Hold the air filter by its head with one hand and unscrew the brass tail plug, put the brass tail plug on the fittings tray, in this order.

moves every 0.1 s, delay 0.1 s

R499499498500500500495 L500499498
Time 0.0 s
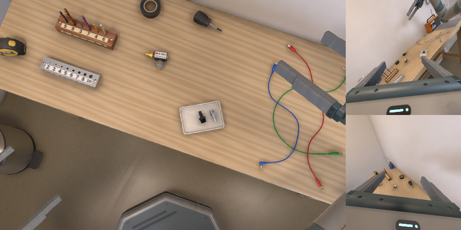C582 R564656301438536570579532553128e632710236 L434679244569523568557541429128e374743175

R498503500500499498500
R497509503500498496484
R493520509499495492500
R488532515498493487487
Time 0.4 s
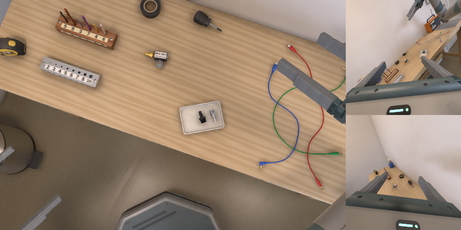C582 R564657302438537569579530554110e632710236 L434679244569523568557541429128e374743175

R483542520497490483500
R479548522497488481486 L499499499
R476550521497487481500
R474552520497486481487
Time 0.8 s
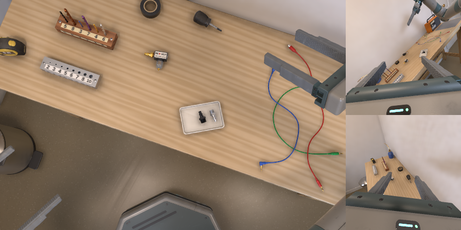C582 R558671309439551560576518562083e633708236 L434679244569523568557541429128e374743175

R471550518497486481500
R469548516497485482500
R470543513498487484486
R475534509498489488500
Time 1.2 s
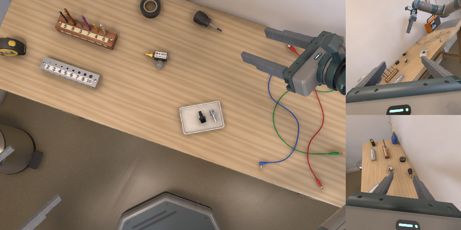C582 R548690316443568547566505575057e637693238 L434679244569523568557541429128e374743175

R481526507499492491500e502462508
R485521505499493493500e494485513
R486519505499494494500e483512521
R481522505498492493488e472530530
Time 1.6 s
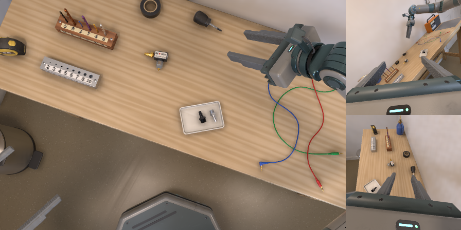C582 R543697319446573541560500580056e637684240 L434679244569523568557541429128e373743176

R472529506497489491500e459539540
R463537508497486489496e448541546
R455541508496484487500
R450544507496483486500
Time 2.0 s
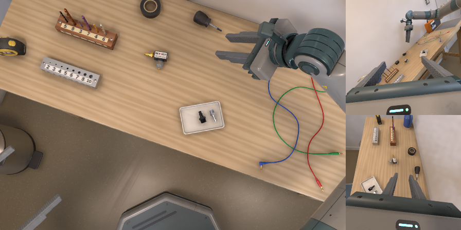C582 R532710322450581530548498588041e622697255 L434679244569523568557541429128e373743176

R448544506496483486500
R447543504495483487500
R447541503495483489500
R450538502495484490500
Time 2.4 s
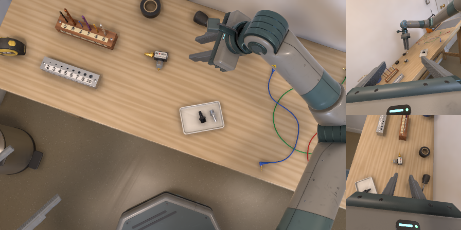C582 R517723325457589517532498595041e607704266 L434679244569523568557541429128e373743176

R459530501497487492500
R470521500498491494500
R484511499499495497500
R493504499
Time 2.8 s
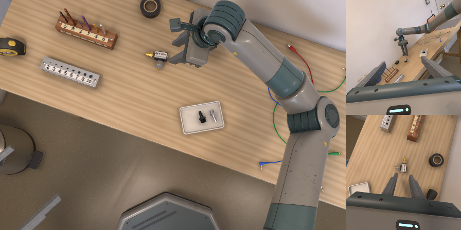C582 R504733326463593507517500598041e590708274 L434679244569523568557541429128e373743176

hold
hold
hold
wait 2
R500498498
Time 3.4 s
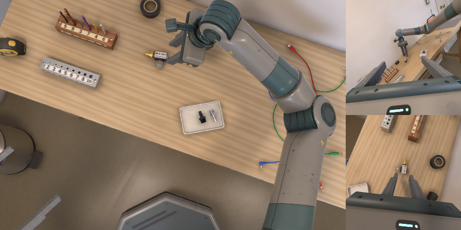C582 R503733326463593506516500599041e588708275 L434679244569523568557541429128e373743176

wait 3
R500503499
R501508499
R500516499
R499521499500499499500
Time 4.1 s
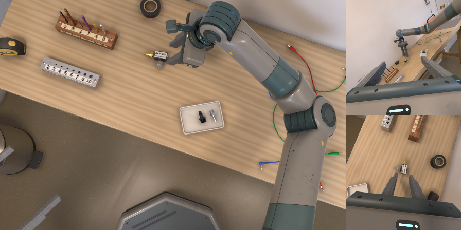C582 R503735326463593506516500599041e589709274 L434679244569523568557541429128e373743176

R496523500
R494521500
R494517500
R495511499
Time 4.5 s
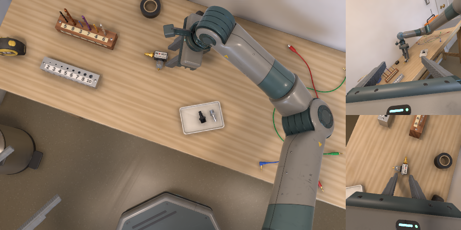C582 R502742326464593505515500599041e588711273 L434679244569523568557541429128e373743176

hold
hold
R499500499
R500499499501500500460
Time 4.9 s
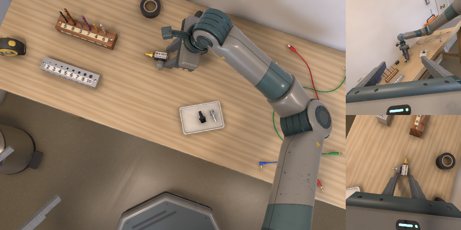C582 R501745326464593505516500599041e588713273 L434679244569523568557541429128e373743176

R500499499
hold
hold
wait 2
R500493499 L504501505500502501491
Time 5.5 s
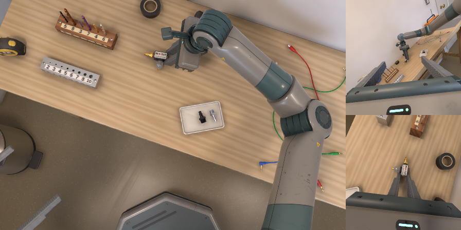C582 R501745326464593506515500599022e588713273 L434679244569523568557541429128e373743176

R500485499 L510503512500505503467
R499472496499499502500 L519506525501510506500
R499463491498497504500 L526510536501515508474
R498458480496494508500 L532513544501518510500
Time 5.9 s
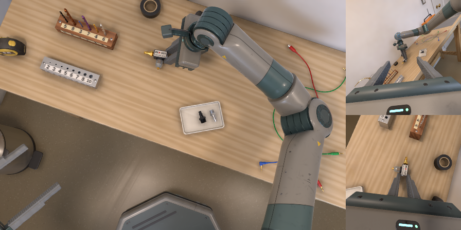C582 R501738325462593505515501599023e588710274 L439680251574527562547545424069e376741182

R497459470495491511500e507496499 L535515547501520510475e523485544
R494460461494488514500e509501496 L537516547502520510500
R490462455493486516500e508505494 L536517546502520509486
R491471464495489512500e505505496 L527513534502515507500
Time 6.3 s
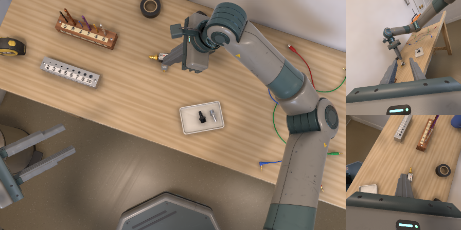C582 R499727316452588497505506600000e590709273 L450685264582534546527549417031e382737192

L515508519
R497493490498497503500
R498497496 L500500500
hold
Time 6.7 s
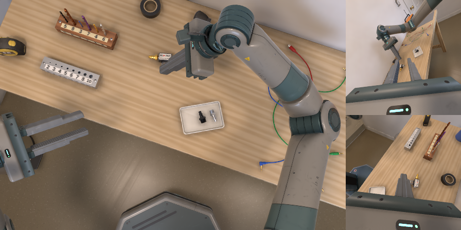C582 R497721310445583490496510599000e592710272 L455688271585537538515551416030e387734200

hold
R503504505501501498517
R507509512503503495537
R515519525505505490500
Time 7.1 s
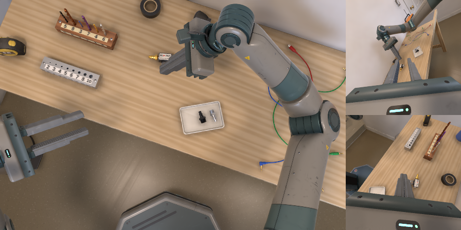C582 R498722310445583490497509599016e592710272 L455688271585537538516551416030e387734200

R521527535507507486509
R522534537507507485500
R520537532507506487500
R512535521505504491500
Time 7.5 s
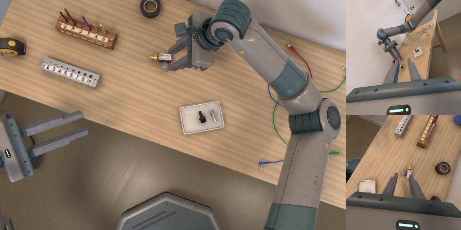C582 R504731321457590499504503600040e591709273 L455688271585537538516551416030e387734200

R505531510
R498525504
R495520500
R494514500
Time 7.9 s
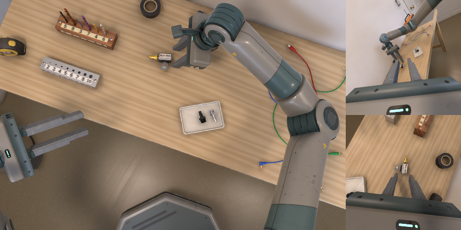C582 R506742325463593503507500600040e591711272 L455688271585537538516551416030e387734200

R495509499
R496505498
hold
hold
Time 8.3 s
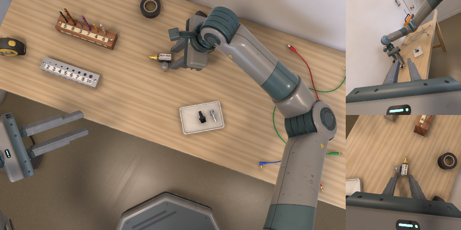C582 R505745325463593503507500600040e590713272 L455688271585537538516551416030e387734200

R499499499500500500460
hold
R500498499
hold
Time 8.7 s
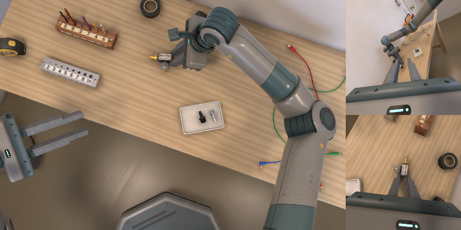C582 R505745325463593503507500600022e590713272 L455688271585537538516551416030e387734200

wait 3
R500492499 L504501501501503501500
R500484498 L509504505503505502500
R500472494500500502500 L517510511505510505500
R501463487499499505500 L524514517508514506500
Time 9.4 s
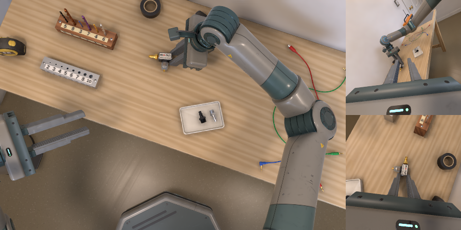C582 R505742325463593503507500600022e590711273 L457689272586537536512553416030e388733202

R502460476498497511500 L530518521510518508500
R503462464497495517500e528503485 L534520524511520508500
R503466454496494521500e535510477 L536521527511520507500
R501468447495494523500 L536523529511520507500
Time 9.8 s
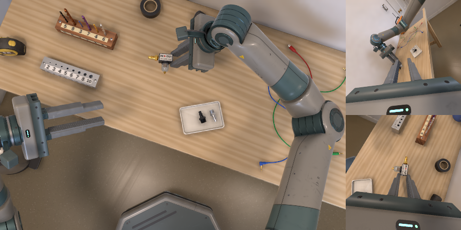C582 R505732319454589501505501600022e595710271 L465694278588541524494561421030e393730207

R498469444495494523500 L536523530511520506500
R495470444495495523500 L534523529511519505500e532478529
R495475452496495519500 L528518524509515504500e529481524
R496482464497496514500 L520514517507511503500
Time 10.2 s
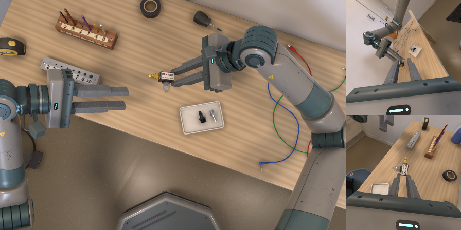C582 R505722303434575494498505600022e608713261 L477702288589544509472569433030e403724217

R497489478 L511507510505507502500
R498494489499499504500 L504503504504504501500
R498497495 L501500501
hold
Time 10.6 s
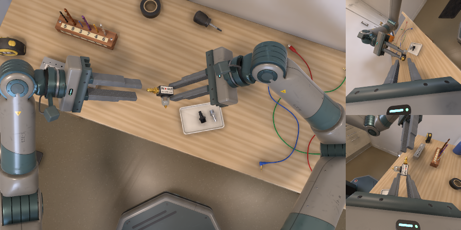C582 R503718294425566490494507600022e613715256 L483706293589546502464572442030e409720221

hold
hold
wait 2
L499498497
R499499498
